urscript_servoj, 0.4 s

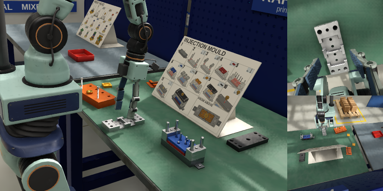R joints 7 22 0 141 -3 26 -7, 287 -38 65, -15 0 -99, 5 -100 0, 72. Torso joints 431. Base. Camera -236 -913 548, 52 76 -39, 84 -54 8
servoj([0.1300, 0.3768, 0.0077, 2.4593, -0.0583, 0.4582, -0.1152])
rq_move(121)
set_torso([0.431])
set_base([0.000, 0.000, 0.0000])

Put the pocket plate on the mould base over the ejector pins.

servoj([0.1296, 0.4001, 0.0074, 2.4571, -0.0571, 0.4322, -0.1140])
